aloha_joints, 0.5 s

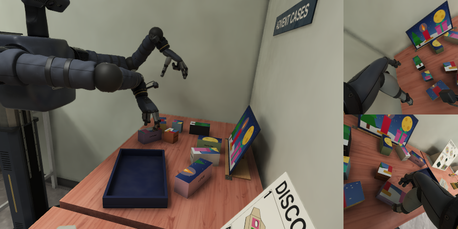R joints 87 -7 -99 85 62 -107 133, 489 81 74, 0 0 -100, 73 -68 0, 60, tips 15 9 125, 24 84 125, 6 84 125, -10 40 66, -21 39 59. L joints 78 53 -48 105 64 -97 40, 562 282 286, 0 0 -100, -100 0 0, 96, tips 15 12 123, 23 -106 124, 6 -106 125, -10 -40 66, -21 -39 60. Torso joints 697. Base. Camera 658 -791 418, -8 95 -31, 99 11 7
[1.370, 0.934, -0.831, 1.840, 1.124, -1.692, 0.698, 1.00, 0.015, 0.012, 0.123, 0.023, -0.106, 0.124, 0.006, -0.106, 0.125, -0.010, -0.040, 0.066, -0.021, -0.039, 0.060, 1.524, -0.120, -1.732, 1.486, 1.074, -1.872, 2.324, 0.63, 0.015, 0.009, 0.125, 0.024, 0.084, 0.125, 0.006, 0.084, 0.125, -0.010, 0.040, 0.066, -0.021, 0.039, 0.059, 0.697, 0.000, 0.000, 0.000]

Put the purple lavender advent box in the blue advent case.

[1.370, 0.933, -0.830, 1.840, 1.125, -1.693, 0.698, 1.00, 0.015, 0.012, 0.123, 0.023, -0.106, 0.124, 0.006, -0.106, 0.125, -0.010, -0.040, 0.066, -0.021, -0.039, 0.060, 1.463, -0.122, -1.729, 1.468, 1.015, -1.877, 2.323, 0.44, 0.015, 0.017, 0.125, 0.024, 0.073, 0.125, 0.006, 0.073, 0.125, -0.010, 0.040, 0.066, -0.022, 0.039, 0.060, 0.697, 0.000, 0.000, 0.000]
